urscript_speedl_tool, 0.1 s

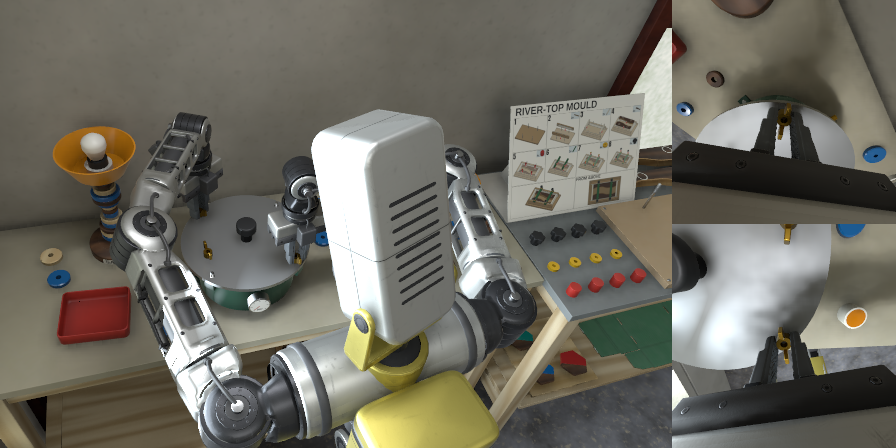R 11 855 749, 1 100 0, 88 -1 47, 17. L -203 855 858, 0 100 0, 54 0 84, 17. Base. Camera 1769, 8 71 70, 99 -11 0

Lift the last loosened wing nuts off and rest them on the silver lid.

speedl(in_tool([0.002, -0.002, -0.009, 0.00, 0.00, 0.00]), a=5) # right
rq_move(254) # right
speedl(in_tool([-0.001, 0.000, -0.021, 0.00, 0.00, 0.00]), a=5) # left
rq_move(255) # left
set_base([0.000, 0.000, 0.00])
